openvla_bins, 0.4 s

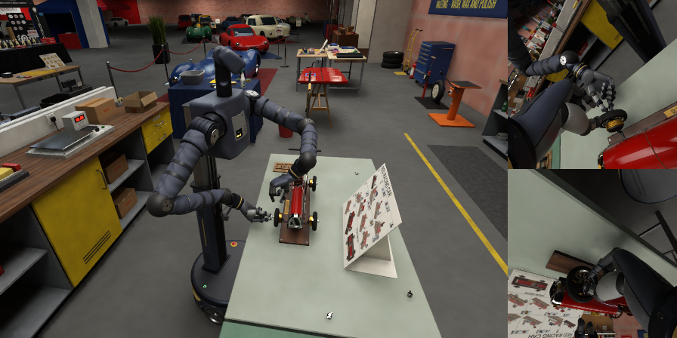R 65 216 1276, 98 7 -17, 7 71 70, 3, tips 15 34 125, 16 61 126, 7 44 67, -10 41 60, -22 40 54. L 104 136 1247, -8 96 28, 99 12 -11, 9, tips 15 -30 124, 15 -65 126, 6 -43 74, -10 -40 66, -21 -39 59. Base. Camera 892, -3 -87 -49

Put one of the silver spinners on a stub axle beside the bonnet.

133 128 128 128 128 128 0 128 128 128 128 128 128 128 128 128 128 128 128 128 128 128 128 128 128 128 128 128 25 128 128 128 128 128 128 128 128 128 128 128 128 128 128 128 128 128 128
